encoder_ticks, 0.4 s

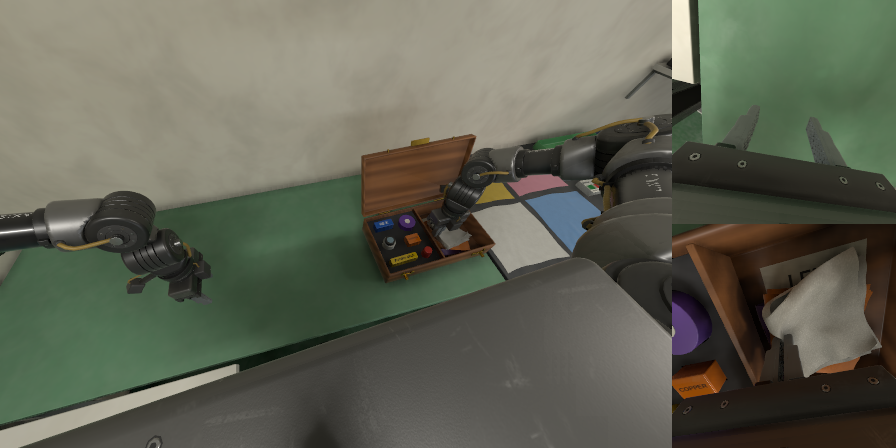R joints 83 63 -121 99 -53 -8 -55, 416 -481 46, 0 0 -100, -1 -100 0, 3. L joints 89 37 -114 122 -69 -13 82, 408 251 120, 0 0 -100, 100 -1 0, 62. Torso joints 826. Base. Camera 119 -21 710, 54 -17 -83, -29 -96 0
2996,2769,666,3175,1444,1953,1417,3,3057,2472,754,3436,1258,1895,2980,62,826,0,0,2048

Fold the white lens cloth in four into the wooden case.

3027,2769,640,3189,1439,1956,1430,20,3056,2472,754,3436,1258,1895,2979,62,826,0,0,2048
